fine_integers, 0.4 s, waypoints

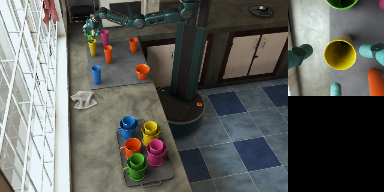R 385 -631 189, 4 -20 -98, -20 96 -20, 80, tips 0 -48 152, 42 24 152, -42 24 152. Base. Camera 1852 629 1375, -63 -34 -69, -49 87 1
38522,-63066,18931,-3136,30883,-3164,7988,0,-4813,15224,4172,2409,15217,-4193,2421,15223,0,0,0

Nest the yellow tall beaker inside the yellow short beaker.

38660,-62979,18929,-3139,30899,-3188,8038,0,-4831,15225,4210,2415,15220,-4230,2427,15227,0,0,26
